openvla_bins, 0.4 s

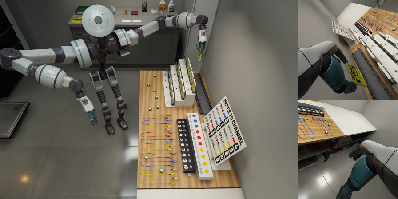R -425 119 1379, -1 68 73, 50 64 -58, 119, tips 21 -14 152, 30 130 154, 6 130 155. L 479 -465 1720, 14 68 72, -4 -73 69, 45, tips 21 -14 153, 21 -103 154, 9 -56 79. Base. Camera 2194, 1 -68 -73

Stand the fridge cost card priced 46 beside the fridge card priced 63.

128 128 128 128 128 128 255 128 128 128 128 128 128 128 128 128 51 127 129 128 129 130 62 128 128 128 128 128 128 128 128 128 128 128 128
